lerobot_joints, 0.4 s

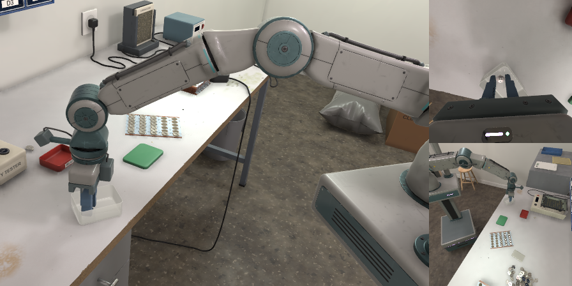R joints -61 74 15 49 -17 58 7, 333 635 759, 0 0 -100, 92 -39 0, 20. Torso joints 513. Camera -377 740 1356, 77 -39 -51, -37 -92 14
{"j1.pos": -60.8, "j2.pos": 73.8, "j3.pos": 14.9, "j4.pos": 49.3, "j5.pos": -16.7, "j6.pos": 58.3, "j7.pos": 6.9, "grip.pos": 18, "t1.pos": 512.9}

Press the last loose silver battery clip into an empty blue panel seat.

{"j1.pos": -60.3, "j2.pos": 68.7, "j3.pos": 14.8, "j4.pos": 51.9, "j5.pos": -15.8, "j6.pos": 60.7, "j7.pos": 8.6, "grip.pos": 11, "t1.pos": 512.9}
